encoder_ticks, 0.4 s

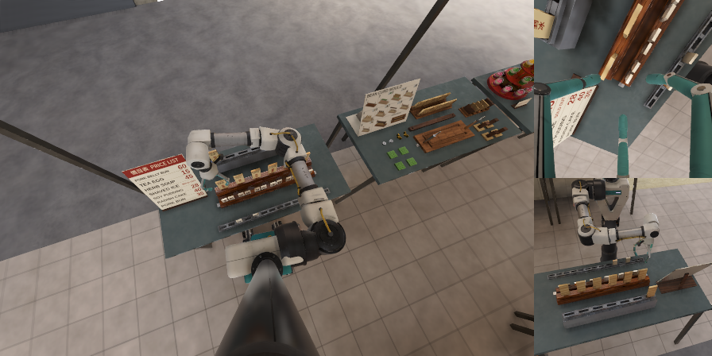R joints 86 1 -81 89 -95 99 80, 391 177 285, 1 0 -100, -99 -13 -1, 80, tips 0 -46 200, 40 23 200, -40 23 200. Torso joints 480. Base. Camera 32 -14 1159, 35 -7 -93, -20 -98 0
3022,2058,1127,3065,963,3172,2961,80,0,-46,200,40,23,200,-40,23,200,480,0,0,2048

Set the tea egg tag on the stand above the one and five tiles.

3028,2058,1124,3067,973,3169,2964,80,0,-46,200,40,24,200,-41,24,200,480,0,0,2048
